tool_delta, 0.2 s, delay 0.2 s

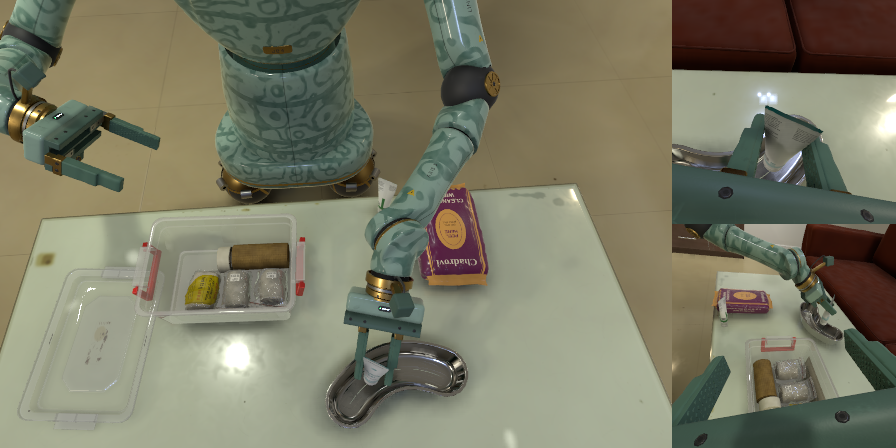R -301 488 389, 91 35 -22, -8 -38 -92, 110. L 49 669 125, -15 58 -80, -98 1 20, 34. Camera 798, -1 87 50, 100 1 0

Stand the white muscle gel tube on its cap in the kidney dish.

R500500500 L493501505500500500494
